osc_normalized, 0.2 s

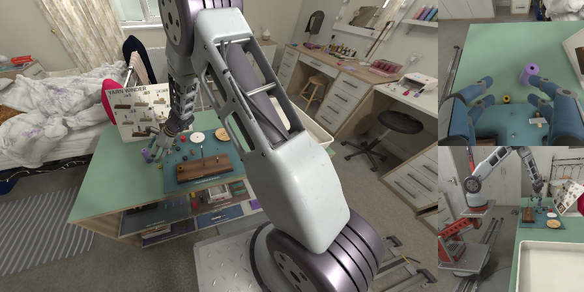R 785 347 884, 4 67 -74, 100 -4 2, 59, tips 18 -38 147, 18 38 146, -18 38 146, -18 -38 146. Base. Head -16 47. Camera 269 169 1420, 65 -18 -74, -27 -96 0

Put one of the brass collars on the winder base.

[0.003, 0.085, -0.118, -0.001, 0.028, 0.044, 0.05, 0.000, 0.000, 0.000, 0.000, 0.000, 0.000, 0.000, 0.000, 0.000, 0.000, 0.000, 0.000, 0.000, 0.000, 0.000, 0.000, 0.000]
